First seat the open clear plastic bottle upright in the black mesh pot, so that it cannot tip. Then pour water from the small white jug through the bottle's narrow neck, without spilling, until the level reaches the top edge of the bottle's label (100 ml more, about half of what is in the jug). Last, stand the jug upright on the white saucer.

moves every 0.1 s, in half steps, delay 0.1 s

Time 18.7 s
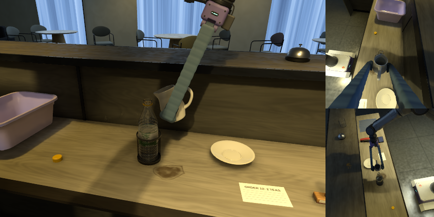C523 R507568413465593508521500598073e502409326

hold
hold
hold
hold
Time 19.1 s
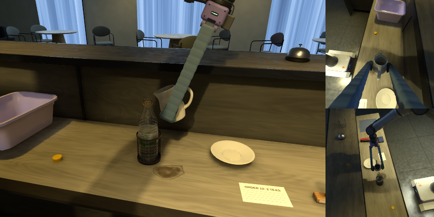C523 R507568414465593508521500598073e502409326

hold
R495496497499500495500
R490496497499500490500
R488494497497500485500
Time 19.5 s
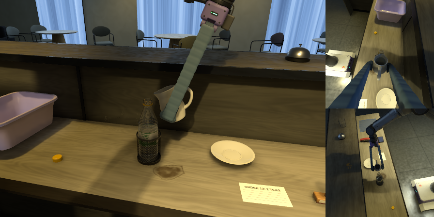C523 R507569413467594507521500598073e500407326

R492492498495500481500
R494490499495500481500
R496490500495500481500
R500488500496500479500
